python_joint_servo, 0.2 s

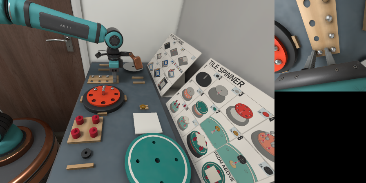R joints 12 10 95 0 75 8, 736 -150 35, 0 0 -100, 35 94 0, 30. Base. Camera 526 -763 422, 41 69 -59, 88 -46 7
arm.servo_j([0.217, 0.171, 1.658, -0.004, 1.307, 0.142])
arm.gripper.move(0.030)
base.move(0.000, 0.000, 0.000)

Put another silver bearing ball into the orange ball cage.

arm.servo_j([0.218, 0.171, 1.657, -0.004, 1.310, 0.141])
arm.gripper.move(0.011)
